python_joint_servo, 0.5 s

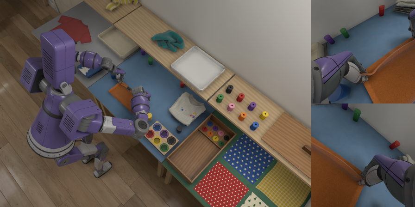R joints 76 40 -76 95 41 -67 55, 498 -138 753, -27 -2 -96, 96 7 -27, 0, tips 15 37 126, 21 50 126, 5 51 126, -13 47 122. L joints 75 41 -75 95 47 -58 55, 495 105 754, -28 -17 -95, -96 12 26, 0, tips 16 -38 125, 23 -50 126, 4 -51 126, -13 -47 122. Torso joints 430. Base. Camera -50 -808 2353, 33 33 -88, 71 -70 1
right.servo_j([1.330, 0.691, -1.330, 1.654, 0.724, -1.174, 0.964])
right.gripper.move(0.000)
right.move_thumb(0.015, 0.037, 0.126)
right.move_index(0.021, 0.050, 0.126)
right.move_middle(0.005, 0.051, 0.126)
right.move_ring(-0.013, 0.047, 0.122)
left.servo_j([1.303, 0.707, -1.312, 1.653, 0.823, -1.004, 0.966])
left.gripper.move(0.000)
left.move_thumb(0.016, -0.038, 0.125)
left.move_index(0.023, -0.050, 0.126)
left.move_middle(0.004, -0.051, 0.126)
left.move_ring(-0.013, -0.047, 0.122)
torso.move(0.430)
base.move(0.000, 0.000, 0.000)

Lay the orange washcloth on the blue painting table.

right.servo_j([1.332, 0.676, -1.330, 1.629, 0.726, -1.167, 0.954])
right.move_thumb(0.016, 0.051, 0.121)
right.move_index(0.021, 0.045, 0.123)
right.move_middle(0.004, 0.051, 0.124)
right.move_ring(-0.013, 0.052, 0.122)
left.servo_j([1.302, 0.701, -1.312, 1.641, 0.824, -1.000, 0.961])
left.move_thumb(0.016, -0.049, 0.121)
left.move_index(0.021, -0.046, 0.124)
left.move_middle(0.004, -0.050, 0.124)
left.move_ring(-0.013, -0.051, 0.122)
